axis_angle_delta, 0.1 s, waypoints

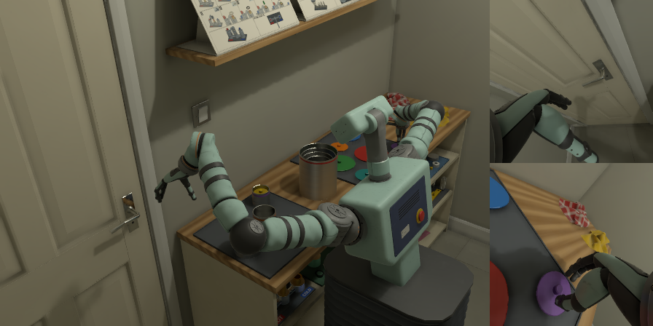R 365 -787 46, 0 0 -100, 21 -98 0, 34, tips 12 16 105, 20 63 106, 6 62 105. L 472 465 365, 0 0 -100, -80 -61 0, 81, tips 13 10 103, 18 -89 104, 3 -90 105. Base. Camera -514 1194 1168, 60 -62 -50, -74 -66 -6

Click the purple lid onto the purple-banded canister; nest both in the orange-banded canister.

right position: -0.1 -0.1 0.1; gripper: 3.3; thumb: 0.0 0.0 0.0; index: 0.0 0.0 0.0
left position: 0.0 0.1 0.0; rotation: 0.26 0.09 -0.96 0.7
base: 0.1 0.1 -0.1
